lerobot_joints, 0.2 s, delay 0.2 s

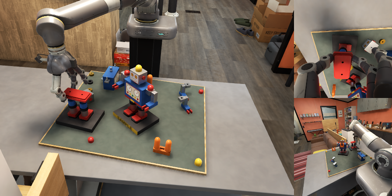R joints 0 67 -59 58 27 98 115, 711 -286 162, 2 7 -100, -97 24 0, 52, tips 0 -39 176, 30 94 176, 0 36 178, -30 95 176. Torso joints 788. Base. Camera 1499 43 752, -80 -1 -60, -4 100 5
{"j1.pos": 0.2, "j2.pos": 66.6, "j3.pos": -59.5, "j4.pos": 58.2, "j5.pos": 27.1, "j6.pos": 98.2, "j7.pos": 114.6, "grip.pos": 34, "thumb_x.pos": 0.0, "thumb_y.pos": -39.4, "thumb_z.pos": 175.7, "index_x.pos": 30.3, "index_y.pos": 94.2, "index_z.pos": 175.9, "middle_x.pos": 0.0, "middle_y.pos": 35.9, "middle_z.pos": 178.0, "ring_x.pos": -30.3, "ring_y.pos": 94.6, "ring_z.pos": 176.2, "t1.pos": 788.1, "forward.pos": 0.0, "left.pos": 0.0, "turn_left.pos": 0.0}

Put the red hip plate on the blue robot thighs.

{"j1.pos": 0.2, "j2.pos": 67.0, "j3.pos": -59.3, "j4.pos": 58.4, "j5.pos": 27.7, "j6.pos": 97.5, "j7.pos": 114.8, "grip.pos": 24, "thumb_x.pos": 0.0, "thumb_y.pos": -24.1, "thumb_z.pos": 172.5, "index_x.pos": 30.3, "index_y.pos": 94.2, "index_z.pos": 175.9, "middle_x.pos": 0.0, "middle_y.pos": 12.8, "middle_z.pos": 171.9, "ring_x.pos": -30.3, "ring_y.pos": 94.9, "ring_z.pos": 176.7, "t1.pos": 788.1, "forward.pos": -0.1, "left.pos": 0.0, "turn_left.pos": 0.0}
